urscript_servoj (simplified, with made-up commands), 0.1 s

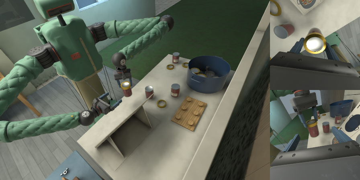R joints 85 56 -106 121 -4 33 -107, 583 -40 991, -18 97 -14, 98 18 -1, 110. L joints 93 44 -95 133 89 -86 50, 535 95 976, 0 1 -100, -63 -78 0, 71. Torso joints 650. Base. Camera 1180 -262 1621, -60 40 -70, 66 74 -14
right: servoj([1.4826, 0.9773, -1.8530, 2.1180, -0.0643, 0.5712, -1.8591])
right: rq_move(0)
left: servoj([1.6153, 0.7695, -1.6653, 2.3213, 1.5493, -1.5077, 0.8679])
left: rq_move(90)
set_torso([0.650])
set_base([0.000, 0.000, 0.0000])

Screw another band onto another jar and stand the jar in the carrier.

right: servoj([1.4620, 0.8894, -1.8372, 2.1482, -0.0516, 0.4512, -1.8627])
left: servoj([1.6349, 0.7846, -1.6425, 2.3248, 1.5799, -1.5204, 1.3438])
left: rq_move(113)
set_base([0.000, 0.000, -0.0003])
